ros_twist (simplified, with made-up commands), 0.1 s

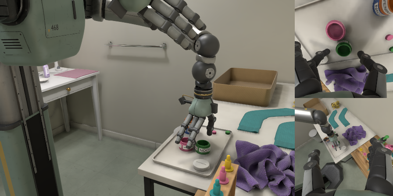R 499 -180 444, 50 56 -66, 68 -73 -10, 126, tips 0 -75 145, 23 74 147, 0 74 147, -23 74 147. L 569 72 62, 1 -1 -100, 56 83 0, 73, tips 0 46 145, 23 -102 129, 0 -45 147, -23 -102 129. Camera 585 -709 473, -24 91 -33, 97 24 -4

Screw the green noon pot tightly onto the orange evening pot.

right_twist: {linear: {x: 0.000, y: 0.000, z: 0.000}, angular: {x: 0.00, y: 0.00, z: 0.00}}
right_gripper: {position: 0.126}
right_thumb: {thumb_x: 0.000, thumb_y: 0.000, thumb_z: 0.000}
right_index: {index_x: 0.000, index_y: 0.000, index_z: 0.000}
right_middle: {middle_x: 0.000, middle_y: 0.000, middle_z: 0.000}
right_ring: {ring_x: 0.000, ring_y: 0.000, ring_z: 0.000}
left_twist: {linear: {x: 0.009, y: -0.011, z: -0.060}, angular: {x: 0.00, y: 0.00, z: 0.00}}
left_gripper: {position: 0.064}
left_thumb: {thumb_x: 0.000, thumb_y: -0.010, thumb_z: 0.000}
left_index: {index_x: 0.000, index_y: 0.000, index_z: 0.000}
left_middle: {middle_x: 0.000, middle_y: 0.010, middle_z: 0.000}
left_ring: {ring_x: 0.000, ring_y: 0.000, ring_z: 0.000}
